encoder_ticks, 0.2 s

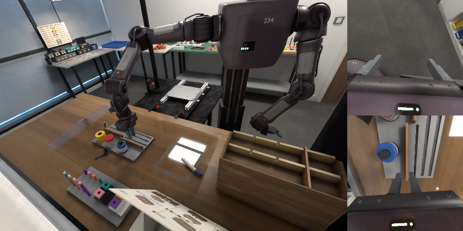R joints 100 92 -130 80 -60 5 9, 317 -610 1008, 1 0 -100, -94 34 -1, 19. L joints 19 8 -124 50 -68 -44 124, 18 270 724, -20 66 -72, 71 60 36, 110. Torso joints 944. Base. Camera 906 -270 1576, -79 -13 -60, -9 99 -10
3183,3097,571,2961,1371,2100,2152,19,2263,2141,637,2616,1279,1552,3465,110,944,0,0,2048

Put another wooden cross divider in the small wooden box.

3151,3074,545,2925,1416,2130,2196,19,2263,2141,637,2616,1280,1552,3464,110,944,0,0,2048
